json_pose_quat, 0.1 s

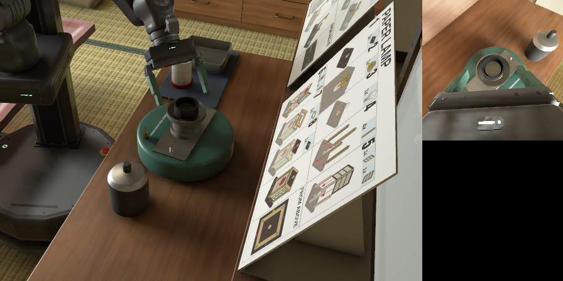R 387 530 159, 60 35 -72, 50 -87 0, 110. Camera 1293 582 849, -74 2 -68, -2 100 5
{"arm": {"position": [0.387, 0.530, 0.159], "rotation": [0.097, -0.895, -0.240, -0.363], "gripper": 0.110}}

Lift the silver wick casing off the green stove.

{"arm": {"position": [0.399, 0.537, 0.135], "rotation": [0.098, -0.895, -0.239, -0.363]}}
